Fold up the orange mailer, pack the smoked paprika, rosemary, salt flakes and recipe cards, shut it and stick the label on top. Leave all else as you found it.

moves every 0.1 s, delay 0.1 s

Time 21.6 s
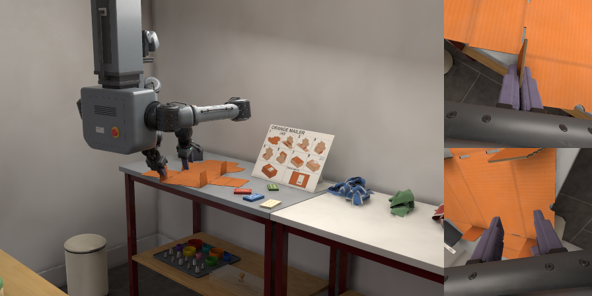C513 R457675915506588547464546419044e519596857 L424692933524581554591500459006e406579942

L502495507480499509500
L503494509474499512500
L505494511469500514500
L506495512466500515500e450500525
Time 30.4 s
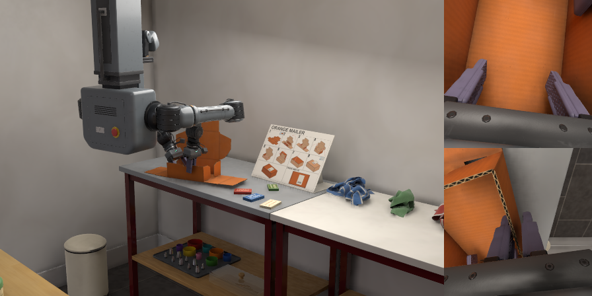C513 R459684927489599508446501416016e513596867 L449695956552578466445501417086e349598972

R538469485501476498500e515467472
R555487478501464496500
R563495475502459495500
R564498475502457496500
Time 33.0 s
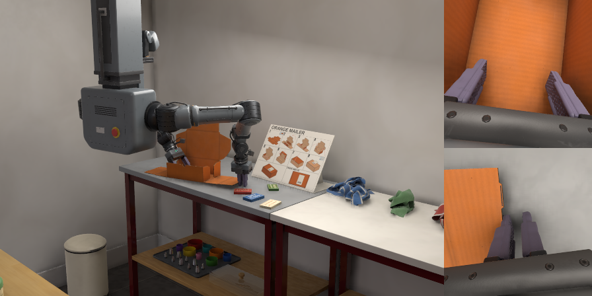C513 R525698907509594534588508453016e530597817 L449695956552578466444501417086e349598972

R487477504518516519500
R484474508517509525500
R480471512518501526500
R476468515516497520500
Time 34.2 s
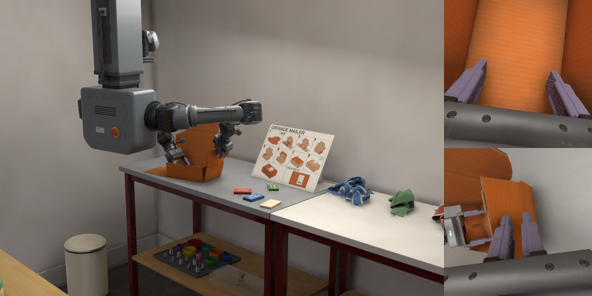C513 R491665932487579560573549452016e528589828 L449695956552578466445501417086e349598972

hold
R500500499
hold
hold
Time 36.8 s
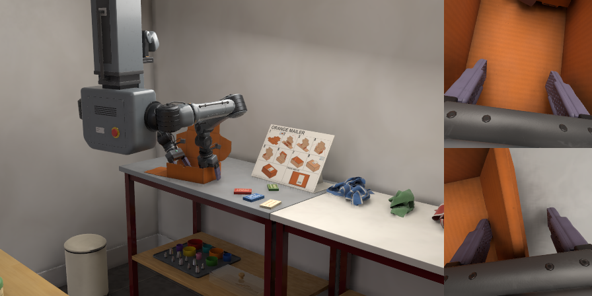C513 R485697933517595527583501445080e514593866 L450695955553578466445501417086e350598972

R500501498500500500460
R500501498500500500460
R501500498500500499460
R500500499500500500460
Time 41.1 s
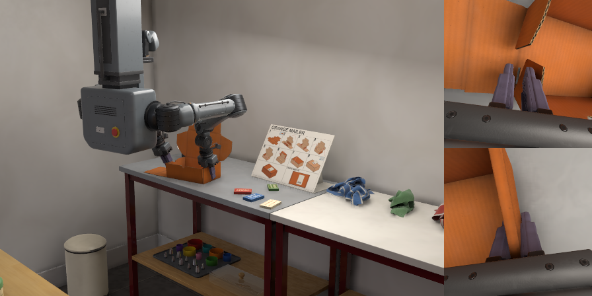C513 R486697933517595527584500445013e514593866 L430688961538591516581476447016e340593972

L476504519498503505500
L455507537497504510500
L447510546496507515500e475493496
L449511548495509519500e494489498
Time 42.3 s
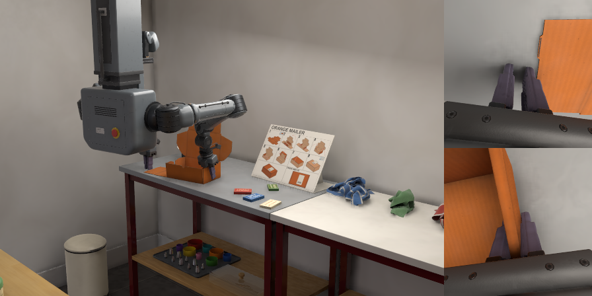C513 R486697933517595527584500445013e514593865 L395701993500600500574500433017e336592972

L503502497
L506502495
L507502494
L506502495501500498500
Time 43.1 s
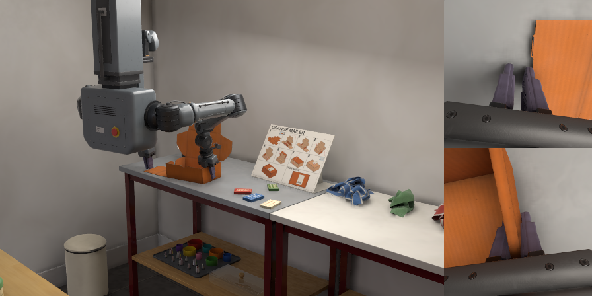C513 R486697933517595527584500445013e514593865 L397699991522596519576496435016e318596968

R498509500 L508481492501485474500
L510477490490484476500
L514474488483491475500
L518471486482499473500
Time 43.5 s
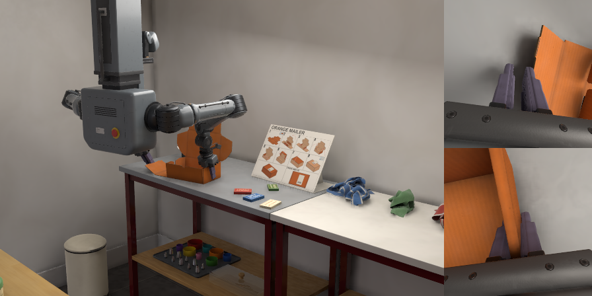C513 R486697933517595527584500445013e514593865 L401690988551584519580462454016e299600960

L523468484486503477500
L528467481491504482500e494497497
L533469478496503489500e506494504
L535473476500502497500
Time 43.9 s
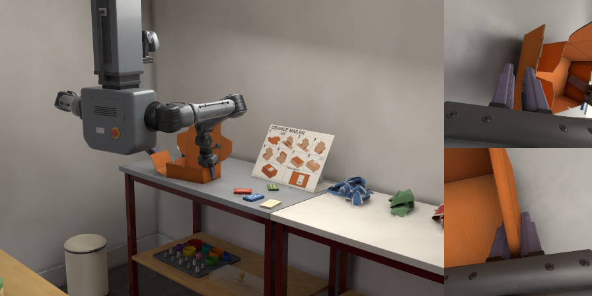C513 R486697933518595527584500445013e514593865 L413676981572569505565436458016e296599958

L536473476503502504500
L536472478505502510500
L542481476508501514500
L546492475510500515500
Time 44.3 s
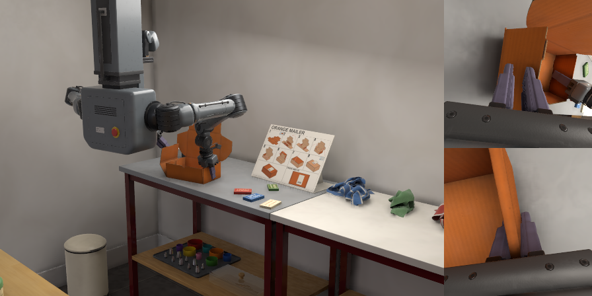C513 R486697933518595527584500445013e514593865 L430665971563577509571448452016e314592967

L532498482507499510500
hold
hold
L499500500
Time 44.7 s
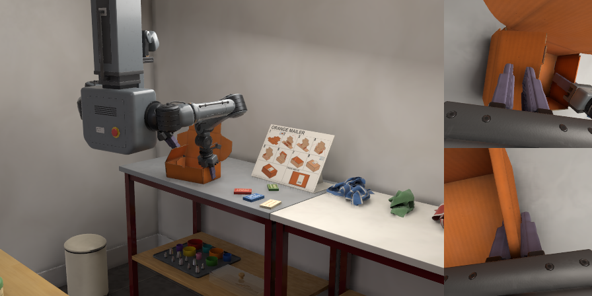C513 R486697933518595527584500445013e514593866 L438665966556582515576457450016e329588970

L500501499500500501540
L508504497502500504540
L515508495505500507540
L513512496506500509540
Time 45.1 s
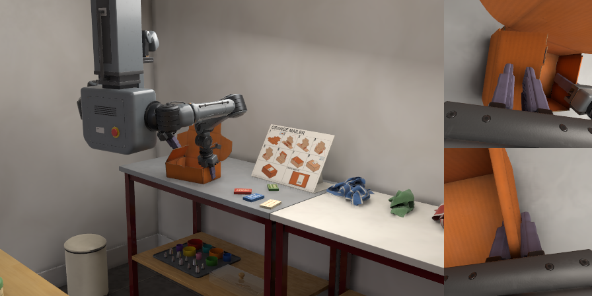C513 R486697933518595527583500445013e514593866 L442666965551584517578463449028e337586971

L505514498506500509540
L500515500506500509538
L498516500506500509500
L496516501507500510500
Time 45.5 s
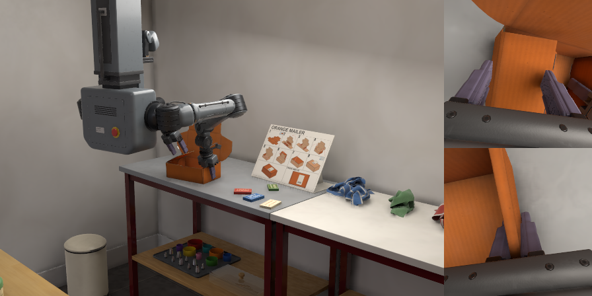C513 R486697933518595527583500445013e514593866 L443672965540588525581479446080e350585971

L494517502507500512500
L495521502508500513500
L496525501508500512500e540502491
L493528503
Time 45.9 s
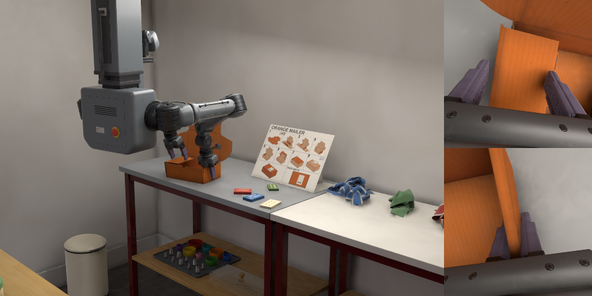C513 R486697933518595527583500445013e514593866 L443681965524590535583499445081e365585968

L486531507500500502500
L483536504495499503500
L487536495491500506500
L493522494493500505500
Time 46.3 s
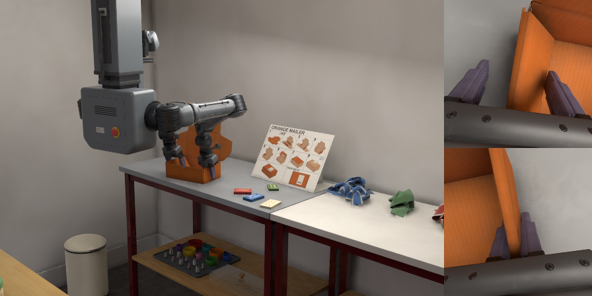C513 R486697933518595527584500445013e514593866 L438695966520594529584499445080e364593970

L497508497
hold
hold
L499501500500500500460
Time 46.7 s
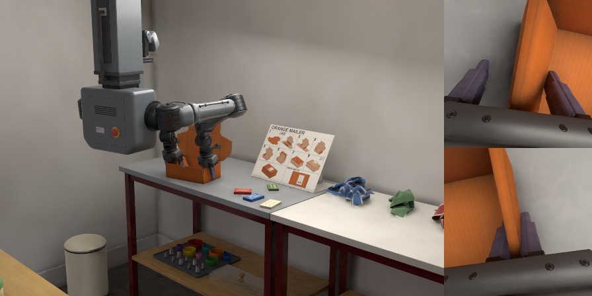C513 R486697933517595527584500445013e514593866 L437697965518595527584500445080e365594970

L499501500500500500460
L499501500501500500460
hold
L498501500500500500460
L498501500500500500460
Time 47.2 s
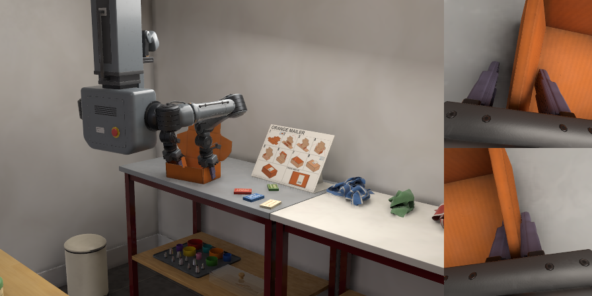C513 R486697933517595527584500445013e514593866 L437697965518595527584500445039e365594970

L498501501501500500461
hold
hold
hold
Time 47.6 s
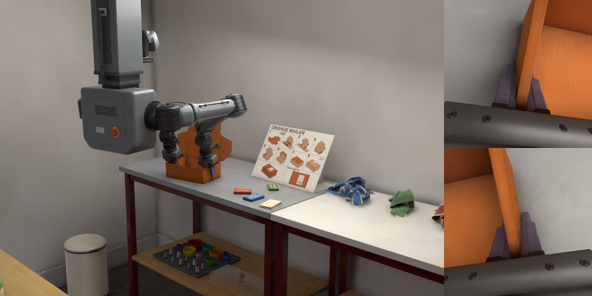C513 R486697933517595527584500445013e514593866 L437697966517595527584500445013e364594970

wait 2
R499511500500500500506 L501507499501500499506
R500513500 L500512499
R500518500 L500517499
R500522500 L500522499
R499522500501500500506 L500523499
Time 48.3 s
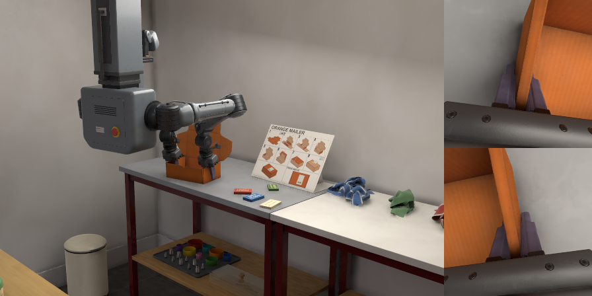C513 R486697933518595526584500445014e514593866 L437697966517595527584500445013e365595969

R499520499501500500506 L500521498500500499506
L500520499501500499500
hold
L500518499
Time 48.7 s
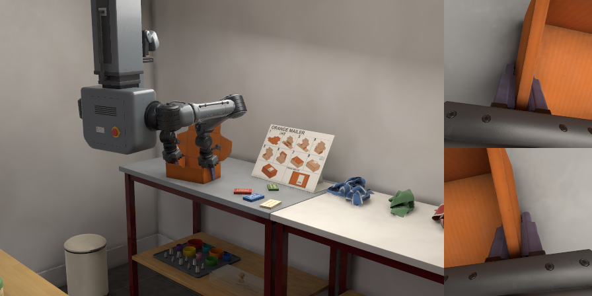C513 R486698933517595526584500445014e514594866 L437698966517595526584500445014e365595969

R500518500
hold
R500518500502500499540 L500518499502500499540
R500518500502500499540 L500518499502500499540
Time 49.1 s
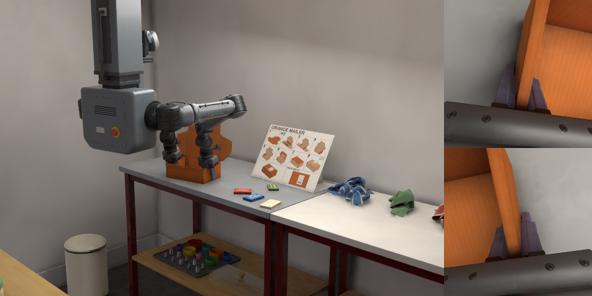C513 R486698933517595525584500445013e514594866 L437698966517595526584500445014e365595970

R500518500502500499540 L501518499502500498540
R500518500502500499540 L501518499502500498540
R501517500503500498540 L500517500503500499540
R501516500503500498540 L500516501504499499534
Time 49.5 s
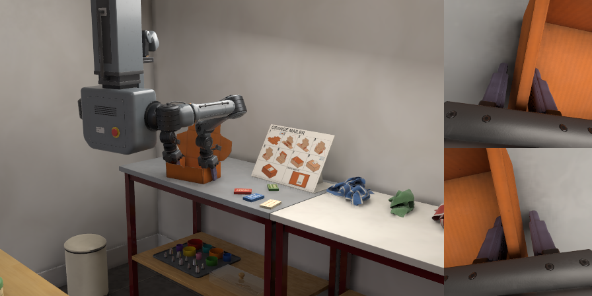C513 R485699933515596525584501446041e514594866 L437698965517596524583499445038e364596970

R502516500503500497529
L500516502505499498500
hold
hold
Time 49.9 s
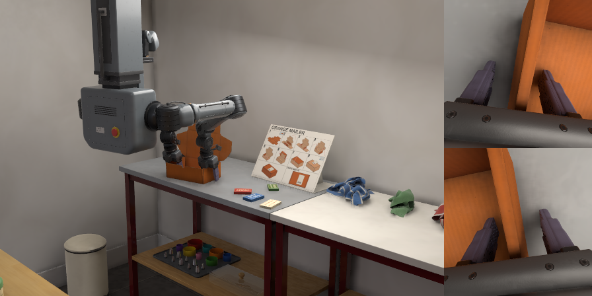C513 R485699933514596524584501446075e514594866 L437698965516596523583499445072e364596970

hold
hold
R502513500 L500513502
R502500500 L500497502e503495499
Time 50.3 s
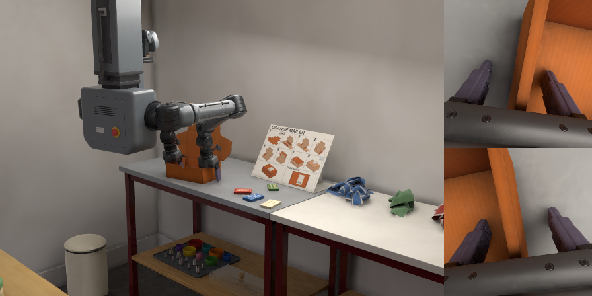C513 R485699933514596524584501446083e514594866 L437698965516596523583499445072e365596970

R502482500 L500478502e500483499
R501458501502500499500 L501456500502500499500
R502444499499501501500e502463489 L500444501498500501500
R507453488496506503500e504469485 L493447506495500501500
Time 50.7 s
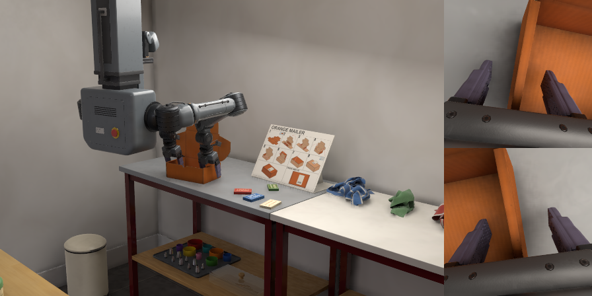C513 R486689933516595526584501446083e515589864 L437689965517595525583500445072e363589969

R514468477495512505500 L484453513492500500500
R526490462496521506500 L474462523488501498500
R536508451496528507500 L468468532485502496500
R539519444496531508500 L464472536484502495500
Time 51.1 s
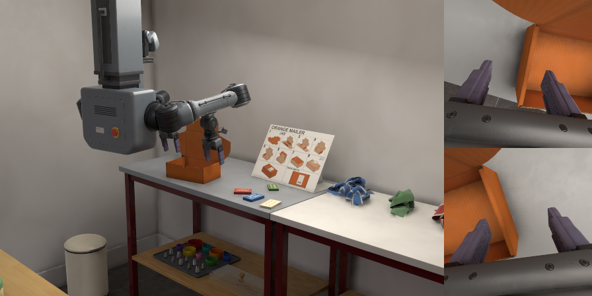C513 R495675920513598516568503427083e522582848 L428666973518598510583490445072e341579970

R540519445496531507500e518512449 L464473537484501494500
R539518445496531507500e513511449 L463473536484501494500
R539517446496531507500e510513447 L465474534485502495500
R539518445496531507500e506515448 L479485521491501497500
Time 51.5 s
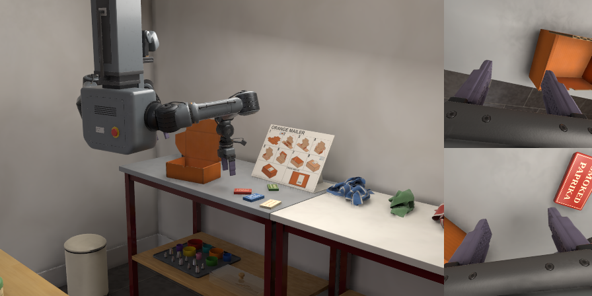C513 R510682899508599507532504405083e528586831 L414655987526596489580472447072e327579968

R536517449496528507500e502512454 L494496507
R522511468497517504500e500507474
R507503490499506501500
hold
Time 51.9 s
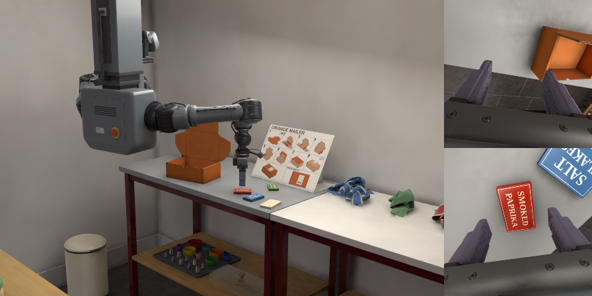C513 R524689879500600500493500400083e529591812 L409651992529594481579465449072e324579968

hold
hold
hold
R500501501
L500501500
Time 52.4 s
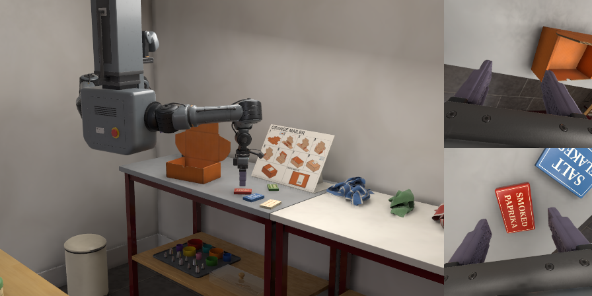C513 R524688879500600500493500400083e529591812 L409651992529594482579466449072e324579968

hold
R500501500 L500501500
hold
hold
R500512500
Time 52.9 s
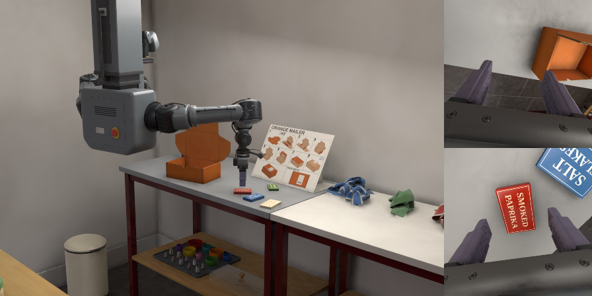C513 R524689879500600500493500400083e529591812 L409651992529594482579466449072e324579968

R499523500500501500500
R499527500
R500525500
R500516500
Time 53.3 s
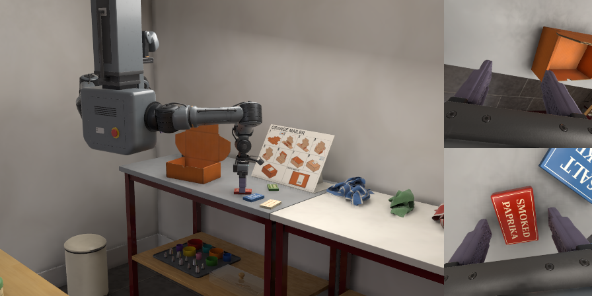C513 R524699879500600500493500400083e529596815 L409651992529594482579466449072e324579968

hold
hold
hold
hold
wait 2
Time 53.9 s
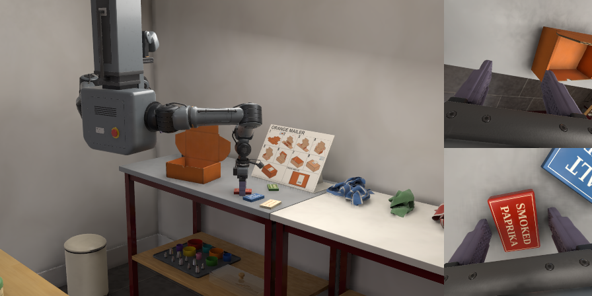C513 R524700880500600500493500400083e530596815 L409651992529594482579466449072e324579968

hold
R500499500
hold
R500500500
hold
R500500500500500500460
R500500500500500500460
R500500500500500500460
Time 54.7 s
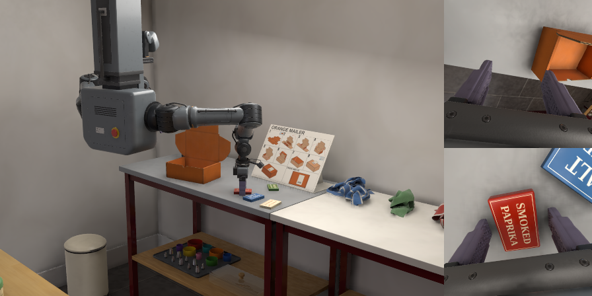C513 R524700880500600500493500400080e529596815 L409651992529594482579466449072e324579968

R500500500500500500460
R500500500500500500460
R500501500500500500460
R500501500500500500490
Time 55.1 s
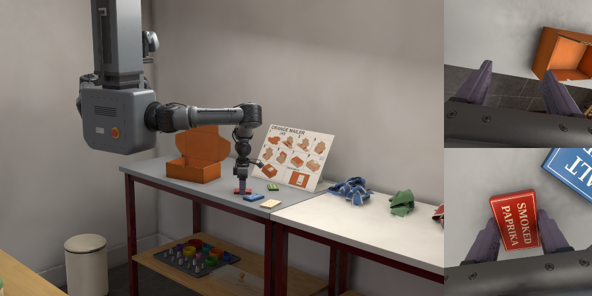C513 R524700880500600500493500400054e529596815 L409651992529594482579466449072e324579968

R500500500500500500490
R499492502500501500490
R497476506500502500500
R492466520500508500500
R483465538499517501500e498482535
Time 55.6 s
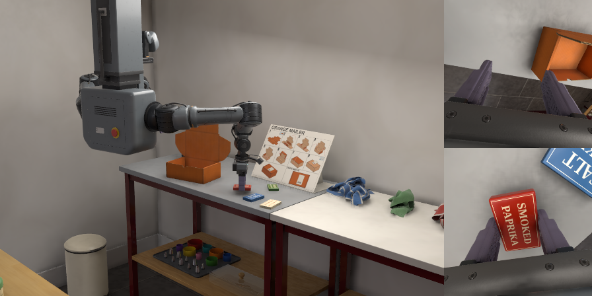C513 R522691883500600501487501401054e529593816 L409651992529594481579466449072e324579968

R476467551499523501500
R474467555500524500500e490478555
R469471553500522500500e484472556
R465476552500518500500e480475554
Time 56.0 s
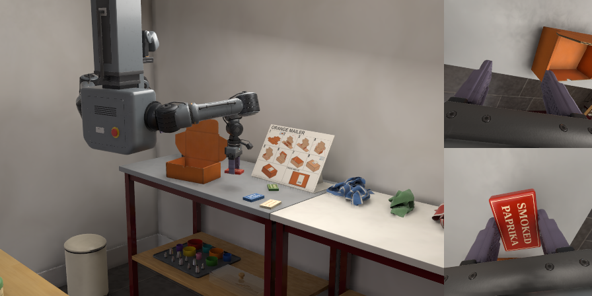C513 R512679903500600500457500410054e527586833 L409651992529594482579466449072e324579968

R458485548500512500500e479486550
R450493544e477496549
R445499542e474501549
R443500541e469502549
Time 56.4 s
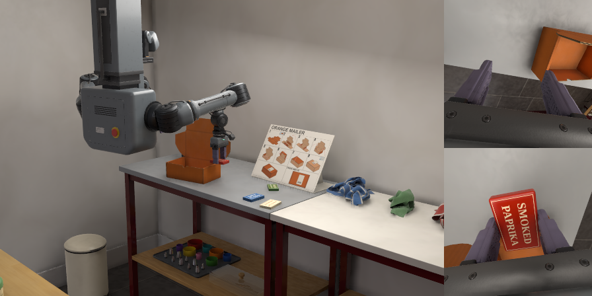C513 R489673926500600499445499417054e514580862 L409651992529594482579466449072e324579968

R444500541e462493547
R444500541e457494545
R445500540e455501542
R445502539e453506538
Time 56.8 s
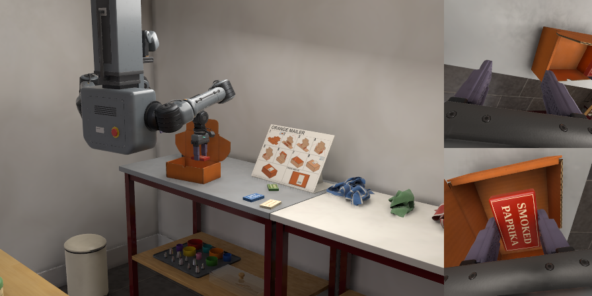C513 R468673942500600499445499417054e501578877 L409651992529594482579466449072e324579968

R454510533e458511531
R469524523e468519523
R483538512e481526515
R494547504e494533508
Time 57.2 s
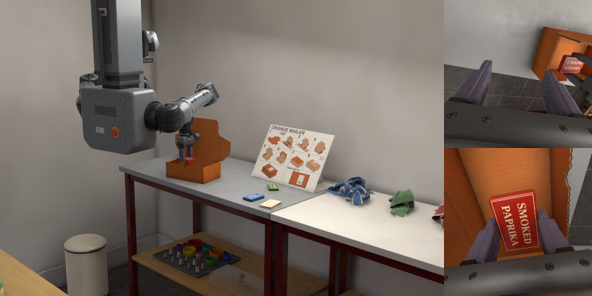C513 R450681954500600499445499417054e482583892 L409651992529594482579466449072e324579968

R500545501 L500500500
R502536500
R501522500
R501509499
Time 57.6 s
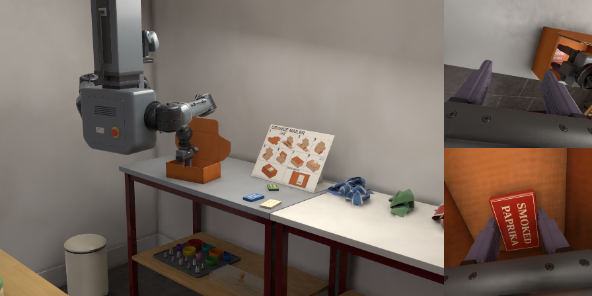C513 R449699955500600500445499416054e479597895 L409651992529594482579466449072e324579968

hold
hold
hold
R500500500500500500521
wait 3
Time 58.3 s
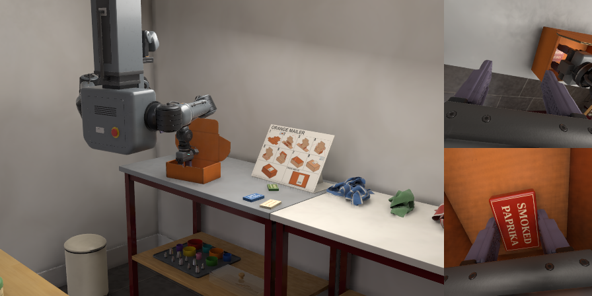C513 R449699955500600500445500416054e479598895 L409651992529594482579466449072e324579968

hold
hold
hold
hold
R500495500
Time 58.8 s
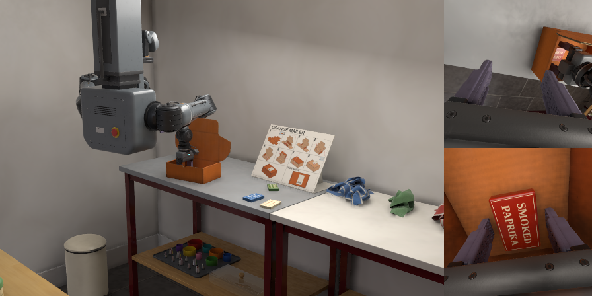C513 R449699955500600500445500416075e479598895 L409651992529594482579466449072e324579968

R500470500
R502445499
R511442494
R521454485e525469481
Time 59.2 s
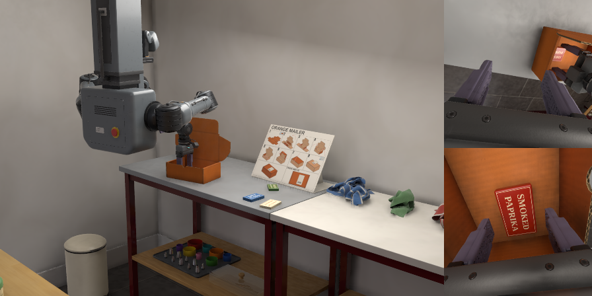C513 R450684954500600500445500416075e483587892 L409651992529594482579466449072e324579968

R536473474e536477473
R548488465e544485465
R554497459e547493459
R557500458e544497456
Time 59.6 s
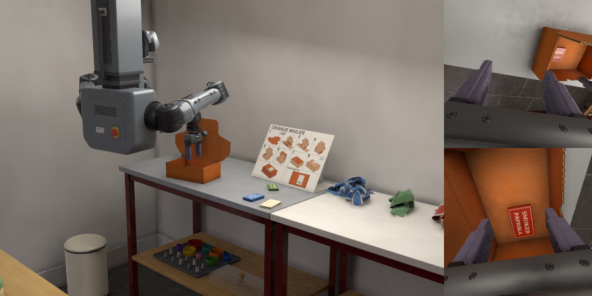C513 R467673942500600500445500417075e502579877 L409651992529594482579466449072e324579968

R557501458e539495453
R557500459
R558501460
R559503461500502500500
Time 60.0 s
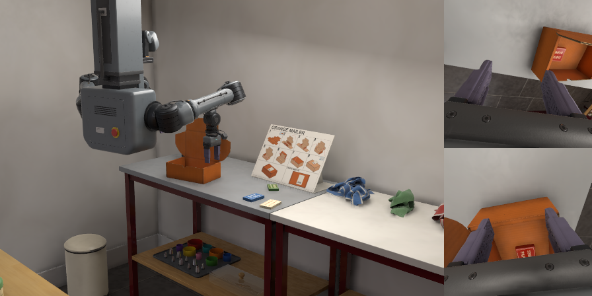C513 R493673924500600500445500416075e517578856 L409651992529594482579466449072e324579968

R560507466500512500500e520504457
R562512471499522500500e514507467
R564515476499529500500e511512474
R564517478500532500500e509515479
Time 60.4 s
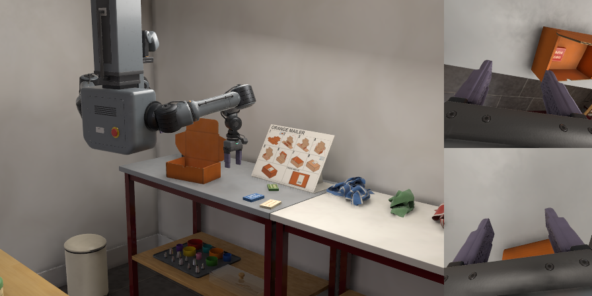C513 R520677910499600500427499431075e525582840 L409651992529594482579466449072e324579968

R565518479500532499500e507516484
R565518479500532499500e504515493
R565518479500533500500
R561516481500530500500
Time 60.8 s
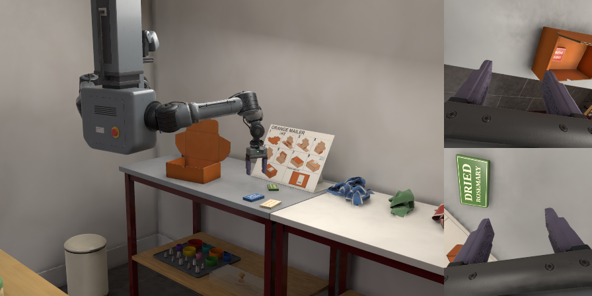C513 R545684902499600500405499468075e527587836 L409651992529594482579466449072e324579968

R537510489500518499500
R512503497500506499500
R501500501500501499500
hold
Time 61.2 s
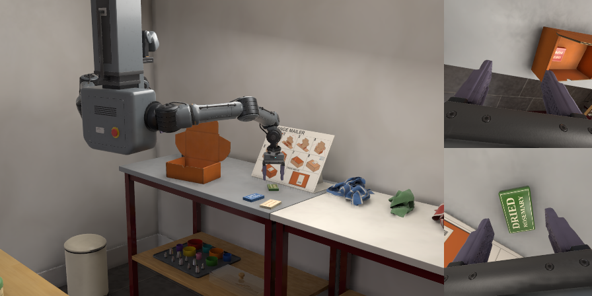C513 R562689896499600500400499497075e527592837 L409651992529594482579466449072e324579968

R499502501
R499511502
R499522502
R499527501
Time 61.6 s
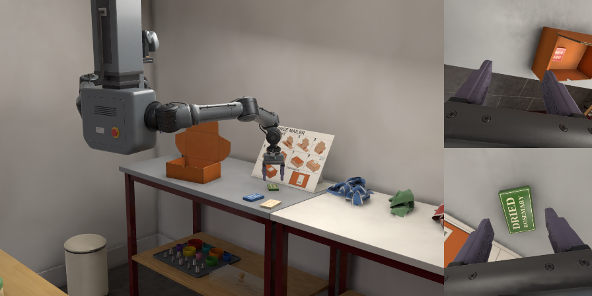C513 R562692897500600500400500497075e527595839 L409651992529594482579466449072e324579968

R499525500
R500515500
hold
hold
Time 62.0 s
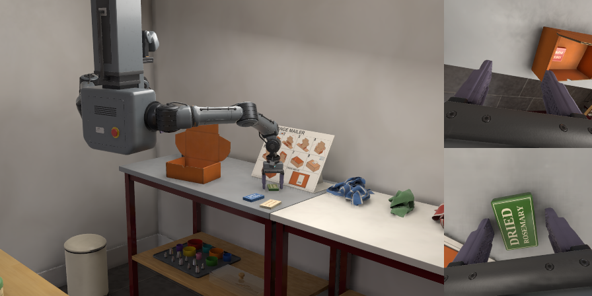C513 R562701897500600500400500497075e526599840 L409651992529594482579466449072e324579968

hold
R500500499500501500460
R500500500500501500460
R500500500500500500460
